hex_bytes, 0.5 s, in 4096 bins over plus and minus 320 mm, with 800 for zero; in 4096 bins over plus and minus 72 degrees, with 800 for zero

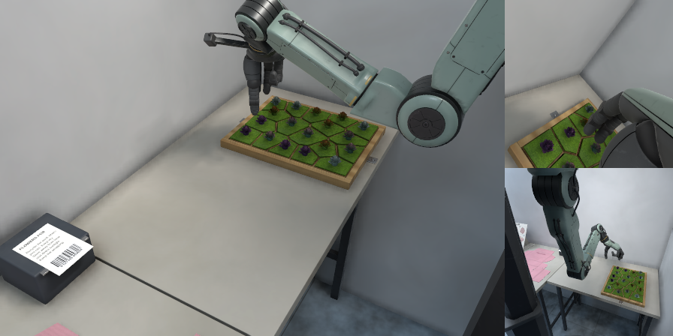R 23 503 960, 1 100 1, 18 -1 98, 80, tips 19 7 149, 31 105 150, 8 105 150, -14 49 80. Base. Camera 671, 1 59 80, 100 -2 0

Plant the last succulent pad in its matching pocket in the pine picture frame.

8895958007F880B4DC4E6800800800800800800800800800800800800800800800
